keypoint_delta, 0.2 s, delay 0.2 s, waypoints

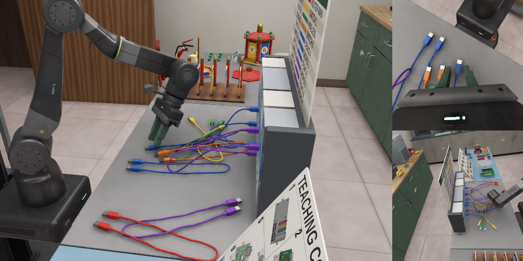R -127 557 954, -41 88 -24, -48 1 88, 32. Base. Camera 591, 0 48 88, 100 0 0

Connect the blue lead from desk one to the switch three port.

R490514493495508538527508484 B500500500
